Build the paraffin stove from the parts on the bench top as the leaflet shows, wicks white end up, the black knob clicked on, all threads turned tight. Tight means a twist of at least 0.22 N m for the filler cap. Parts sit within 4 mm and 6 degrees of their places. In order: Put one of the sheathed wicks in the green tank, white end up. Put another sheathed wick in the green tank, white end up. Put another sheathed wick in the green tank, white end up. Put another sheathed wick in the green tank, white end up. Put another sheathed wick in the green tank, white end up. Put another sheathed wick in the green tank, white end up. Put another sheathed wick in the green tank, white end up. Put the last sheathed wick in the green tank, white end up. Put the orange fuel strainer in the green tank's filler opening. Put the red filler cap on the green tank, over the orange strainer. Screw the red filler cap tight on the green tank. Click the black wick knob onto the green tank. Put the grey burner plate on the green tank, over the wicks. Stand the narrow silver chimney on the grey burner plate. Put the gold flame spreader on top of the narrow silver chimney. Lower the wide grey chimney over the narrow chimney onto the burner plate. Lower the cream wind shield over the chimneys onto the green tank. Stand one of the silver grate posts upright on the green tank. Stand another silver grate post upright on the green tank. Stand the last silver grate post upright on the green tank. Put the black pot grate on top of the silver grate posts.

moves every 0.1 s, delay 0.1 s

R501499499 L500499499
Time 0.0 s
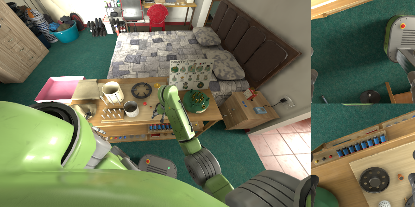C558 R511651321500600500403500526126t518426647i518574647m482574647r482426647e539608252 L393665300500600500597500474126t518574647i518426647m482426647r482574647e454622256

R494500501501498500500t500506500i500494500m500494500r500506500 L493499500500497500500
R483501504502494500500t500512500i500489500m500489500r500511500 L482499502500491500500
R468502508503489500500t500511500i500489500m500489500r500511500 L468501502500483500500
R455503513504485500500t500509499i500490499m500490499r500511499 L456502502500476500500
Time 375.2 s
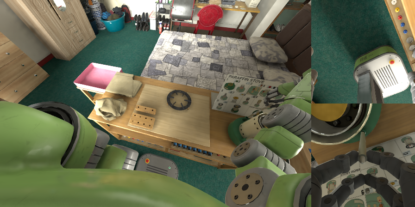C558 R661622330500600500417500555006t518489646i518511646m482507646r482497646e603575280 L373679279500600500571500571126t518574647i518426647m482426647r482574647e445633259

R498508499
hold
hold
hold
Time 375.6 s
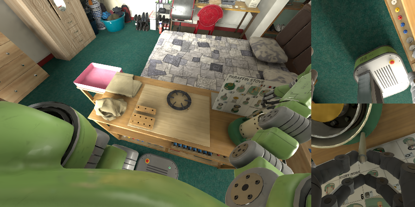C558 R661626330500600500417500555006t518489646i518511646m482507646r482497646e603578280 L373679279500600500571500571126t518574647i518426647m482426647r482574647e445633259

hold
R499506499
R500513499
R500516499
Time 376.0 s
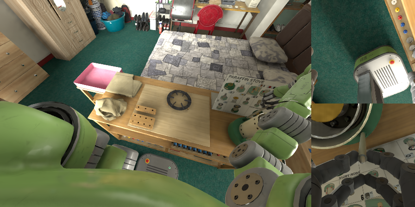C558 R661628330500600500417500555006t519489646i518511646m482507646r482497646e603578280 L373679279500600500571500571126t518574647i518426647m482426647r482574647e445633259

R499513499
R499507499
hold
hold
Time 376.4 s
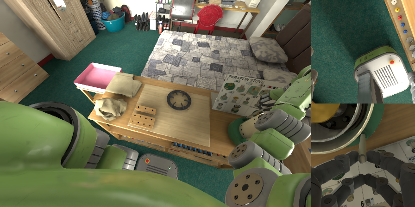C558 R661632330500600500417500555006t518489646i518511646m482507646r482497646e603582280 L373679279500600500571500571126t518574647i518426647m482426647r482574647e445633259

Rt500510496i500483492m500483492r500517491
R499498499t500503499i500494498m500494498r500506498
Rt500499500i500501500m500501500r500499500
Rm500501500r500499500
Rt500499499i500502499m500502499r500499499
Rt500498499i500502499m500502499r500498499
Rt500495500i500505500m500506500r500494500
Rm500506501r500489501
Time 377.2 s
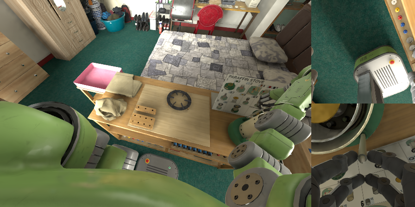C558 R661632330501600500417500555012t518486646i518513645m482510646r482494646e603582280 L373679279500600500571500571126t518574647i518426647m482426647r482574647e445633259

R499493499t500495501i500506501m500508501r500488501
R498482499t500491500i500509500m500511500r500486500
R491473501500498500500t500494501i500507501
R475471506500495500500t500497500m500506500
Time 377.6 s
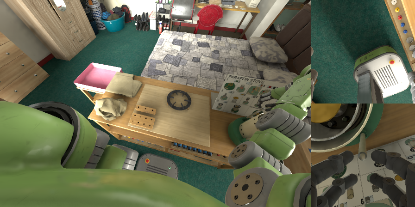C558 R660629330501600500417500556025t518479646i518520646m482518647r482482647e603580280 L373679279500600500571500571126t518574647i518426647m482426647r482574647e445633259

R458480511500491500500
R444495515499487500500
R435507517499486501500
R433513518499485501500
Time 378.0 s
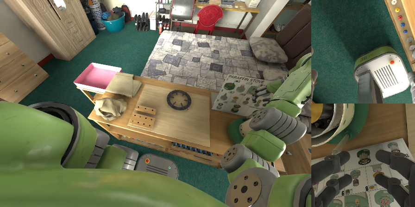C558 R645621334501600501411501545033t518476646i518524647m482524647r482476646e593580280 L373679279500600500571500571126t518574647i518426647m482426647r482574647e445633259

R434516518499485501500e463515499
R435518518499485501500e466515500
R436522517500486501500e468517500
R437525517500486501500
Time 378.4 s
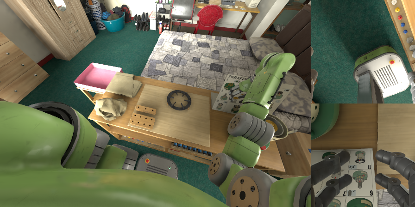C558 R617627342501600500403501525033t518476646i518524647m482524647r482476646e578587279 L373679279500600500571500571126t518574647i518426647m482426647r482574647e445633259

R438527517500486501500
R440530516500487501500
R442533515500487501500
R443534515500487501500
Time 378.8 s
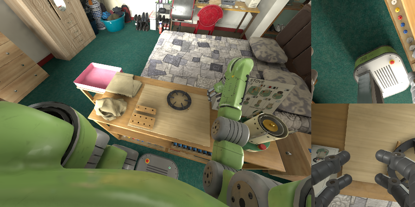C558 R591639350501600500400501505033t518476646i518524647m482524647r482476646e565596280 L373679279500600500571500571126t518574647i518426647m482426647r482574647e445633259

R444535515500487501500
R444536515500488501500
R449536514501489501500
R458536512501490501500
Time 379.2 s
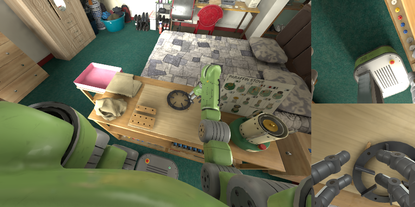C558 R570652356501600499401500488033t518476646i518524647m482524647r482476646e555604282 L373679279500600500571500571126t518574647i518426647m482426647r482574647e445633259

R471533508501493500500
R486527503
R496518500502499501500
hold
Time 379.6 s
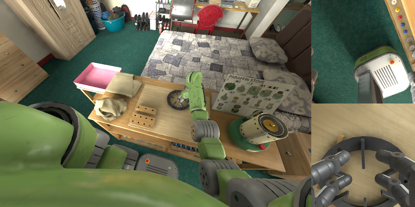C558 R553668361501600499403501476033t518476646i518524647m482524647r482476646e550609284 L373679279500600500571500571126t518574647i518426647m482426647r482574647e446633259

R501501499
hold
R501500499
hold
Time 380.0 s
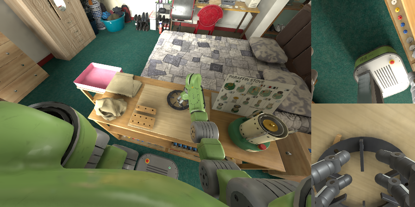C558 R553670361500600500403500475033t518476646i518524647m482524647r482476646e550611284 L373679279500600500571500571126t518574647i518426647m482426647r482574647e445633259

hold
R503499498
hold
hold
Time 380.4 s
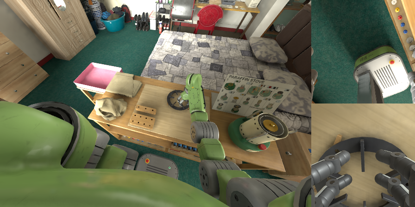C558 R554670361500600500403500475033t518476646i518524647m482524647r482476646e550611283 L373679279500600500571500571126t518574647i518426647m482426647r482574647e445633259

hold
R500507500t500504500i500495500m500496500r500504500
R500515500t500505500m500495500
R501519499i500494500m500495500r500504500
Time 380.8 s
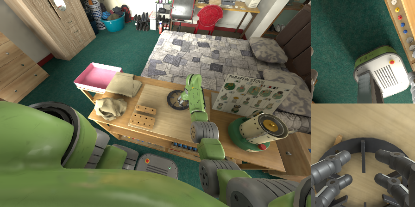C558 R554673361500600500403500475029t518478646i518522647m482523647r482477646e550611284 L373679279500600500571500571126t518574647i518426647m482426647r482574647e445633259

R501519499500499500500t500505500i500494500m500495500r500504500
R501516499t500504500i500494500m500495500r500504500
R500512498t500504500i500494500m500495500r500504500
R500506499t500504500i500494500m500495500r500504500
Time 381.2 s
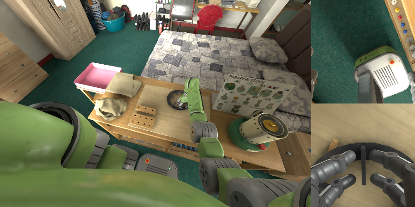C558 R554680361500600499403500474016t518484646i518516647m482517647r482482646e550613284 L373679279500600500571500571126t518574647i518426647m482426647r482574647e445633259

R500501499t500504500i500494500m500495500r500504500
Rt500504500i500495500m500495500r500504500
Rt500504500i500494500m500495500r500504500
Rt500504500i500494500m500495500r500504500
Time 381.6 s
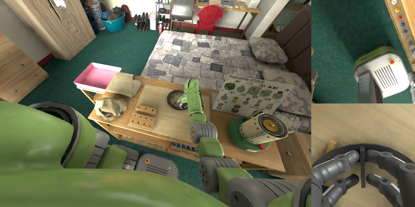C558 R554681361500600500403500474005t518489646i518510647m482511647r482487646e550614284 L373679279500600500571500571126t518574647i518426647m482426647r482574647e446633259

Rt500505500i500499500m500495500r500504500
Rt500499500i500500499m500499500r500505500
Rt500502499i500497499m500498499r500501500
Rt500513494i500478490m500480490r500516492
Rt500525486i500463477m500464477r500531480
Rt500532479i500455465m500456465r500541468
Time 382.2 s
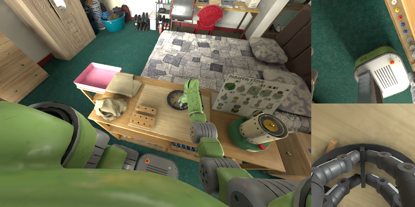C558 R554681361500600500403500474000t518491647i518507647m482507647r482491646e550614284 L373679279500600500571500571126t518574647i518426647m482426647r482574647e446633259

Rm500458466r500541469
R501498499i500457466m500458467
R501488499r500540470
R502475499
R505462497e502487497 Le500501500
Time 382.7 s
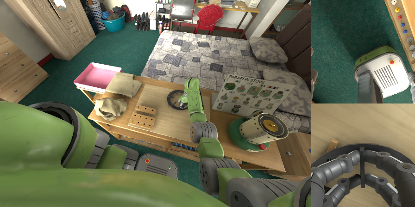C558 R554679360500600499403500474000t519492646i518507646m482507646r482491646e550613284 L373679279500600500571500571126t518574647i518426647m482426647r482574647e445633259

R509453493e504484495 Le500502500
R518450488501499500500
R528454482501498500500
R539459476501497500500
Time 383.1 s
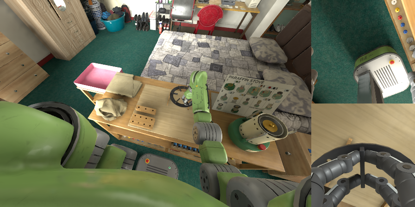C558 R559661357500600500404500473000t519492646i518507646m482506646r482491646e552609281 L373680279500600500570500571126t518574647i518426647m482426647r482574647e445634259

R546463471500496501500
R550465469500496500500
R550466468500496500500
R550466468500496500500
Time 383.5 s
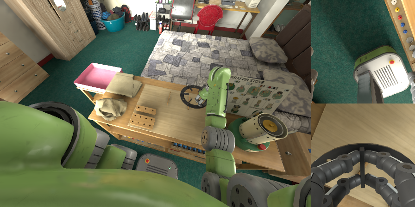C558 R578647345500600500405500468000t519492646i518507646m482506646r482491646e558603274 L373680279500600500571500571126t518574647i518426647m482426647r482574647e445634259

R551467467500496500500
R551469467500495500500
R552471466500495500500
R553473466500496500500e520487490
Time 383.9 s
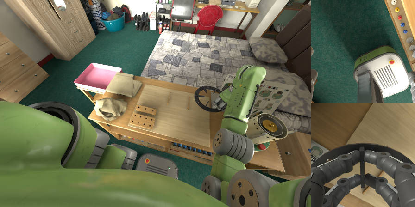C558 R599634332500600499408500462000t519492646i518507646m482506646r482491646e565595267 L373680279500600500571500571126t518574647i518426647m482426647r482574647e445634259

R553474466501496500500
R554476465501496500500
R554477465501495500500
R554480464501495500500e526486494
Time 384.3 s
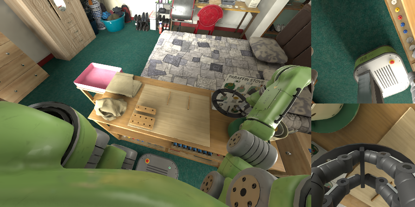C558 R622624317500600499410500456000t519492646i518507646m482506646r482491646e573588263 L373679279500600500571500571126t518574647i518426647m482426647r482574647e445634259

R554481464501496500500
R554484464500496499500
R555485464501495499500
R555486464501495500500
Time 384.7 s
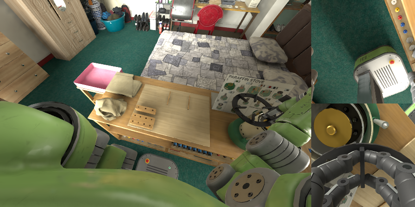C558 R645618303500600499413499450000t519492646i518507646m482506646r482491646e585581260 L373679279500600500571500571126t518574647i518426647m482426647r482574647e445634259

R553487465501496500500
R546494469501496499500
R537502475501497499500
R522509484501498499500
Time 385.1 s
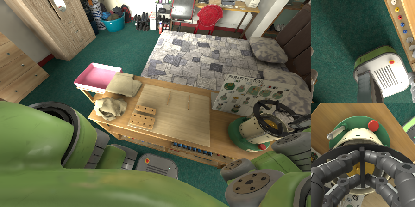C558 R666615289499600499417499444000t519492646i518507646m482506646r482491646e599575258 L373679279500600500571500571126t518574647i518426647m482426647r482574647e444634259

R508512493
R500509499
R498501500
hold
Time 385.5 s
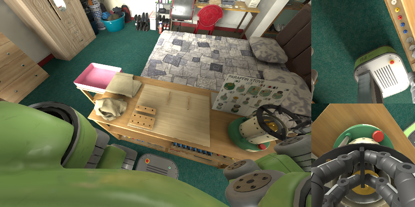C558 R671620287500600499418499443000t519492646i518507646m482506646r482491646e603577256 L373679279500600500571500571126t518574647i518426647m482426647r482574647e444634259

hold
R499498499
R499498499502500500500
R498500499502500501500
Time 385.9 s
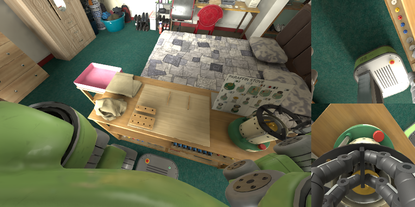C558 R671620286500600499418500443000t519492646i518507646m482506646r482491646e603578256 L373679279500600500571500571126t518574647i518426647m482426647r482574647e444634259

R496505498501499503500
R495508498
R496509499
R498509499501500501500
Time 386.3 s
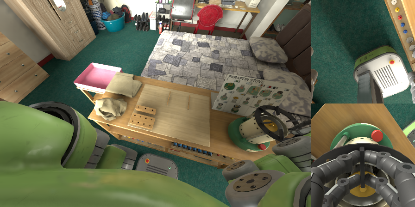C558 R670623286498600500418498443000t519492646i518507646m482506646r482491646e603579256 L373679279500600500571500571126t518574647i518426647m482426647r482574647e444634259

R499508499
R499505499
R498501499
hold
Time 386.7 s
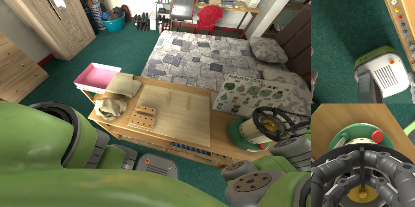C558 R670627286498600500418498443000t519492646i518507646m482506646r482491646e603582256 L373679279500600500571500571126t518574647i518426647m482426647r482574647e444634259

hold
Ri500457467r500541469
R499500500500500500500t500517491i500475486m500476486r500523487
Rt500499500i500499500m500499500r500501500
